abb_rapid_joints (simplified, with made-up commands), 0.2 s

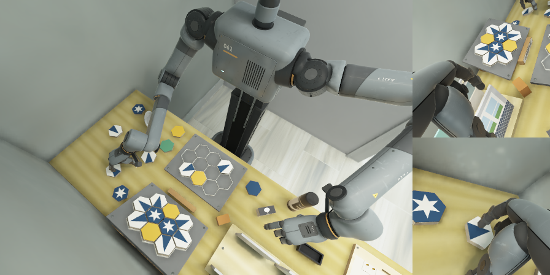R joints 21 24 -30 84 -5 -79 74, 620 -257 968, 0 -1 -100, 76 -64 1, 52, tips 17 0 124, 28 93 125, 6 44 75, -13 40 67. L joints 50 117 -67 120 135 -34 -44, 466 400 1168, 3 -5 -100, -77 64 -5, 53, tips 17 0 124, 28 -94 125, 6 -44 75, -13 -40 67. Torso joints 849. Base. Camera 649 210 1845, -39 -26 -89, -60 80 3
T_ROB_R: MoveAbsJ [20.6,24.1,-30.4,84.4,-5.0,-79.0,74.2], v10, fine, tool0;
T_ROB_R: g_MoveTo 52.4;
T_ROB_R: Set_thumb [16.6,-0.4,123.9];
T_ROB_R: Set_index [27.8,92.9,124.9];
T_ROB_R: Set_middle [5.6,44.1,74.8];
T_ROB_R: Set_ring [-13.1,40.4,66.6];
T_ROB_L: MoveAbsJ [50.3,117.4,-66.8,119.7,135.2,-34.2,-44.4], v10, fine, tool0;
T_ROB_L: g_MoveTo 52.9;
T_ROB_L: Set_thumb [16.6,0.5,123.8];
T_ROB_L: Set_index [27.9,-93.7,124.6];
T_ROB_L: Set_middle [5.6,-44.1,74.7];
T_ROB_L: Set_ring [-13.1,-39.9,66.9];
Set_torso [849.0];
Set_base [0.0,0.0,0.0];

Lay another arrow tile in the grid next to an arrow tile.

T_ROB_R: MoveAbsJ [23.7,25.8,-28.6,77.9,-2.2,-74.0,72.6], v300, fine, tool0;
T_ROB_R: g_MoveTo 52.1;
T_ROB_R: Set_thumb [16.7,-0.4,124.0];
T_ROB_R: Set_index [27.9,92.1,125.3];
T_ROB_R: Set_middle [5.6,44.1,74.9];
T_ROB_R: Set_ring [-13.2,40.5,66.0];
T_ROB_L: MoveAbsJ [50.3,117.4,-66.9,119.7,135.2,-34.2,-44.4], v10, fine, tool0;
T_ROB_L: g_MoveTo 52.3;
T_ROB_L: Set_thumb [16.7,0.0,123.6];
T_ROB_L: Set_index [27.5,-93.8,124.5];
T_ROB_L: Set_middle [5.6,-44.2,74.2];
T_ROB_L: Set_ring [-13.3,-40.3,66.4];
